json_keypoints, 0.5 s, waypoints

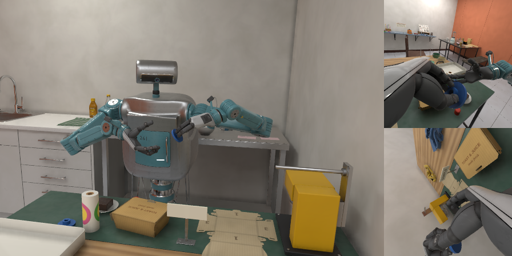R 473 144 300, 3 91 41, 38 37 -85, 86, tips 15 -4 124, 21 97 126, 4 97 125. L 400 234 306, -9 -80 -60, -98 19 -10, 17, tips 15 -30 124, 21 -62 125, 4 -63 125. Base. Camera 1479 579 545, -95 -26 -19, -27 96 3
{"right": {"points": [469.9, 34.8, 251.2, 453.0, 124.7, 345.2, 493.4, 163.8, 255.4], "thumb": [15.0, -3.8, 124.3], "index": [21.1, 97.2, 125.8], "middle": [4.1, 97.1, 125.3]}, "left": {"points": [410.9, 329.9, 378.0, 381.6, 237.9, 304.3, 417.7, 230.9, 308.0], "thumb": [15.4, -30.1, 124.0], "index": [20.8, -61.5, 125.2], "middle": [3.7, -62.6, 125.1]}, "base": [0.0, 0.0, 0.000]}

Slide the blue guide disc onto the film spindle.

{"right": {"points": [416.6, 63.4, 254.1, 416.0, 141.2, 359.8, 417.6, 193.9, 267.6], "thumb": [15.2, -4.2, 124.3], "middle": [4.1, 97.0, 125.3]}, "left": {"points": [411.1, 330.4, 411.8, 400.2, 226.5, 351.8, 422.5, 226.4, 352.0], "thumb": [18.2, -53.1, 116.0], "index": [19.7, -45.3, 119.2], "middle": [3.9, -55.9, 122.1]}}
